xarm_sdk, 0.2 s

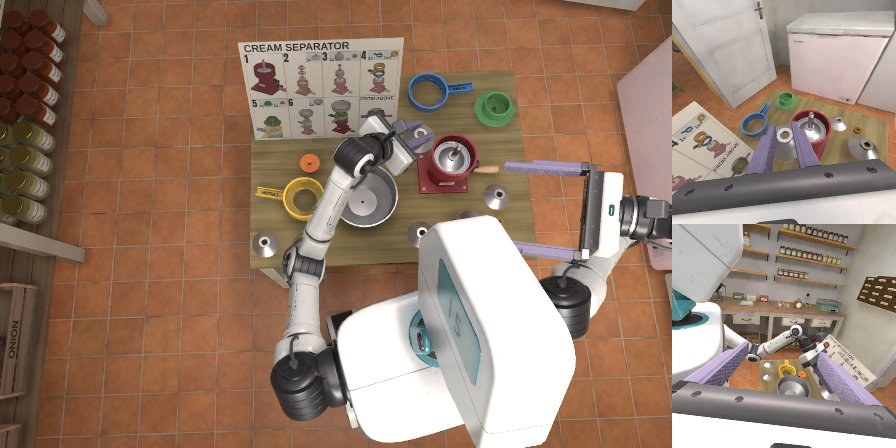R 243 -177 1239, 44 85 -29, 88 -47 -1, 128. L 500 -156 1002, 29 -74 -60, -93 -36 0, 28. Base. Camera 123 156 1979, 22 -6 -97, -28 -96 0
right.set_servo_cartesian([242.8, -176.8, 1238.9, -178.9, -73.1, 61.1])
right.set_gripper_position(850)
left.set_servo_cartesian([500.1, -156.4, 1002.1, -179.9, -52.9, -69.0])
left.set_gripper_position(189)
base.move(0.0, 0.0, 0.0)

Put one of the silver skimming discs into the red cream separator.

right.set_servo_cartesian([242.7, -176.9, 1238.9, -178.9, -73.1, 61.1])
left.set_servo_cartesian([479.4, -206.0, 1013.9, -179.7, -53.6, -75.2])
left.set_gripper_position(123)
